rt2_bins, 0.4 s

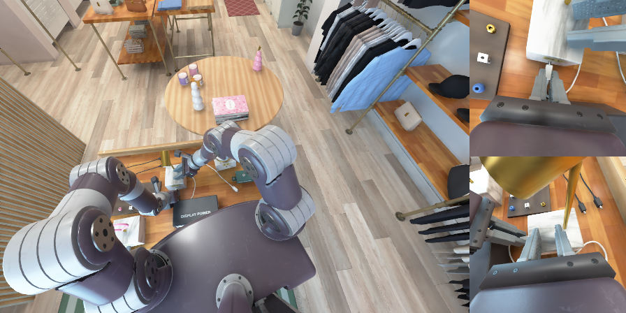R 450 81 884, 18 74 -65, 97 -24 0, 30. L 378 118 838, 44 -26 -86, -24 -96 17, 12. Base. Camera 0 -27 1667, 47 -20 -86, -40 -92 0

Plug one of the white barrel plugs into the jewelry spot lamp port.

0 127 129 127 128 128 128 173 135 126 128 128 128 128 255 128 128 128
